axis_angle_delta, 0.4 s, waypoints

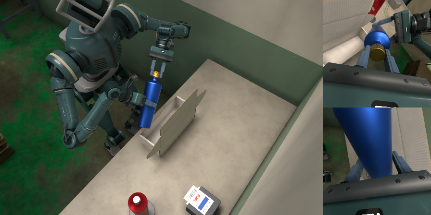R 428 -65 1073, 43 53 -73, 85 3 52, 71. L 383 51 1145, 33 -78 -53, -77 -54 33, 34. Base. Camera 908 -522 2077, -35 40 -84, 78 63 -2

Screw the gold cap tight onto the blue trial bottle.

right position: -0.1 0.2 0.2; rotation: 0.93 0.06 0.37 0.5; gripper: 5.6
left position: 0.0 -0.2 0.0; rotation: 0.32 -0.78 -0.54 49.4; gripper: 2.0
base: 0.0 0.0 0.0
